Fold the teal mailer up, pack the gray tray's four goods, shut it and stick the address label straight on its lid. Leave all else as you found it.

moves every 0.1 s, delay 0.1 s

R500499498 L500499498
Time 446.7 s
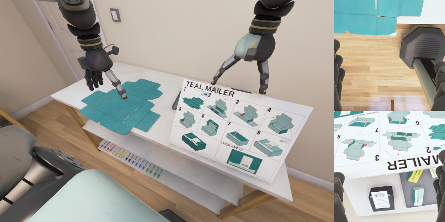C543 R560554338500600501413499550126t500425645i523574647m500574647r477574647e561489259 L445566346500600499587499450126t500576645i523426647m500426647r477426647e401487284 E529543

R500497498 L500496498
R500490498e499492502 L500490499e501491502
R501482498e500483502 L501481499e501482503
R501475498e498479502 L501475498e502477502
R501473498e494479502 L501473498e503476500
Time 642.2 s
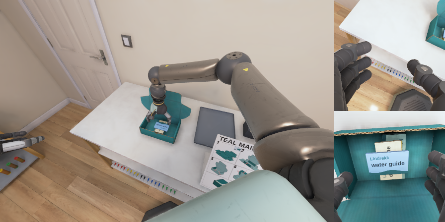C547 R489646365498600501406498533104t500438644i523560646m500560646r477560646e554548338 L381596302514569571599484496050t500535645i523467647m500467647r477467647e363562178 E480547

R502476500e498478500 L502476499e499477502
R502473499e499478500 L502473499e498475503
R501475499e498479500 L502474499e498476503
R501482499e497484500 L502482499e499481502
R501483499e497484500 L501483500e499481502
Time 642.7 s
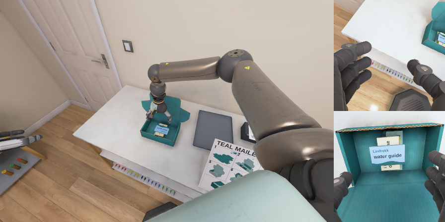C547 R489644366498600501406498533104t500438644i523560646m500560646r477560646e554547338 L381594302514569571599484496050t500535645i523467647m500467647r477467647e363561179 E480547

R501485499e497484500 L501484500e500481501
R502491499e497489500 L502491499e500486500
hold
hold
L501498499
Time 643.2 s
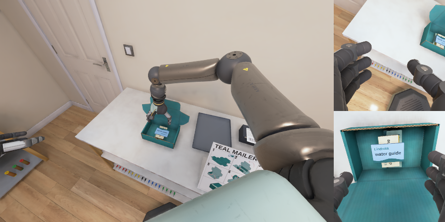C547 R489646365498600501406498533104t500438644i523560646m500560646r477560646e554548338 L381596302514569571599484496050t500535645i523467647m500467647r477467647e363562178 E480547

hold
R501499499t500503500i500498500m500498500r500498500
R497501494501493501500t500504501
R492504488503484503500t500507502i500497501m500497501r500496501
R489505486504478504500t500502500i500497500m500497500r500497500
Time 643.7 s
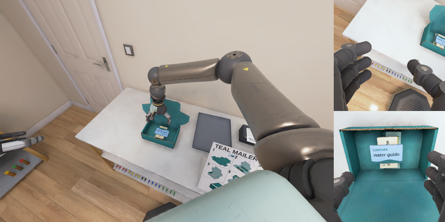C547 R487647363496600502403496522099t500441645i523558646m500558646r477558646e554548338 L381596302514569571599484496050t500535645i523467647m500467647r477467647e363562178 E480547

R488505486504477504500t500499500i500499500m500499500r500499500
R488505486504477504500t500501500i500498500m500498500r500498500
R489506485504478504500t500499500i500498500m500498500r500498500
R489506485503478504500t500504500i500495500m500495500r500495500
R489506486503478504500t500505500i500495500m500495500r500495500e498500500
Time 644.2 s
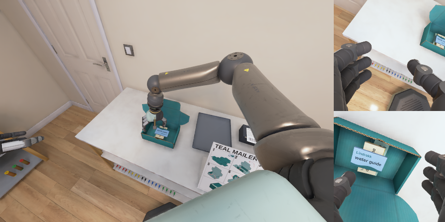C547 R480650356487599506403489479095t500442645i523555647m500555647r477554646e555549338 L381596302514569571599484496050t500535645i523467647m500467647r477467647e363562178 E480547

R489505487504478504500t500508500i500495500m500495500r500495500e497497500
R489505486504478504500t500509500i500495500m500495500r500495500e498501500
R489505486504478504500t500509500i500495500m500495500r500495500e498504500
R489505486504478504500t500508500i500495500m500495500r500495500e497503500
R488505486504477504500t500507500i500495500m500495500r500495500e495501500
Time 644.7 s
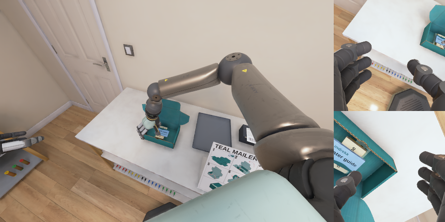C547 R473654349478597507421486440077t500453645i523547646m500547647r477547646e554549338 L381596302514569571599484496050t500535645i523467647m500467647r477467647e363562178 E480547

R489506486503477504500t500506500i500495500m500495500r500495500
R489505487503478504500t500506500i500495500m500495500r500495500
R489506487504478504500t500506500i500495500m500495500r500495500
R488506486504478504500t500504500i500495500m500495500r500495500
R488506485504478504500t500504500i500495500m500495500r500495500
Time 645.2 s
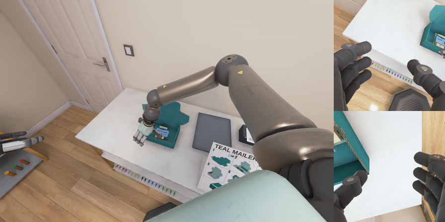C547 R465657342470595502454487412062t500460645i523540646m500540647r477540646e552551338 L381596302514569571599484496050t500535645i523467647m500467647r477467647e363562178 E480547

R489505486504478504500t500505500i500495500m500495500r500495500
R489505487503478504500t500505500i500495500m500495500r500495500e491500500
R489505487503478504500t500505500i500495500m500495500r500495500e488500499
R488505487504478504500t500505500i500495500m500495500r500495500e488500500
R488506487504478504500t500506500i500495500m500495500r500495500
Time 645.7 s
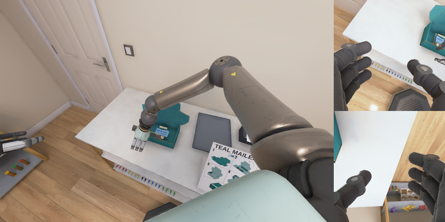C547 R458661335464593495495493400050t500466645i523533647m500533647r477533646e547552338 L381596302514569571599484496050t500535645i523467647m500467647r477467647e363562178 E480547

R488506486504477504500t500506500i500495500m500495500r500495500
R488505487504477504500t500506500i500495500m500495500r500495500
R489505487503478504500t500505499i500495500m500495500r500495500
R493503491502486503500i500495500m500495500r500495500
R498500496501495501500t500503499i500499500m500499500r500499500
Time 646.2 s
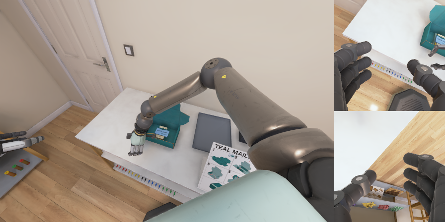C547 R452664328462591486533500406036t500473645i523526647m500526647r477526646e541553337 L381596302514569571599484496050t500535645i523467647m500467647r477467647e363562178 E480547

Rt500506499i500498500m500498500r500498500
R502499500t500501500i500498500m500498500r500498500
Rt500502500
Rt500498501
B500501498
B502506491
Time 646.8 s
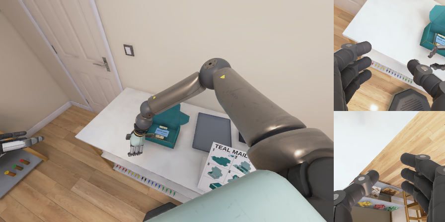C547 R452664328462591486533500406031t500476645i523524646m500524647r477524646e540553337 L381596302514569571599484496050t500535645i523467647m500467647r477467647e363562178 E480547

B505513479
B508521466
B511529455
B514535445
B517540437
